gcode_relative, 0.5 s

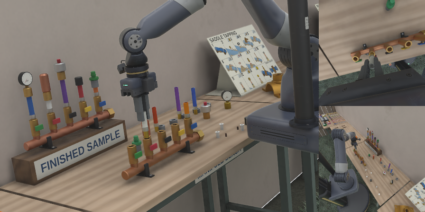R 267 473 173, 0 0 -100, 25 -97 0, 14. Base. Camera -971 1297 562, 79 -57 -24, -60 -79 -13

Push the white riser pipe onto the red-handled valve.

G91 G1 X0.1 Y-0.2 Z-14.9 A0.0 B0.0 C0.0 S0.1
